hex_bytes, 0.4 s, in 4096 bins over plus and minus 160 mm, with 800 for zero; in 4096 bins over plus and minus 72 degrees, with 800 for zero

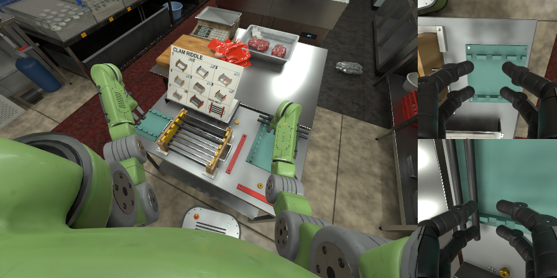R 363 703 487, 18 91 36, -41 41 -82, 22, tips 19 -19 147, 18 19 147, -18 19 147, -18 -19 147. L -368 617 474, 0 100 0, -89 0 45, 34, tips 18 25 147, 18 -25 147, -18 -24 146, -18 25 147. Base. Head 13 60. Camera 784, 0 87 50, 100 0 0

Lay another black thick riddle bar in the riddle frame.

A776E499480D7FE7FFD398008008008008008008008008008008008007FD7FC7FF800800800BAC800800800800800800800800800800800800800800800800800
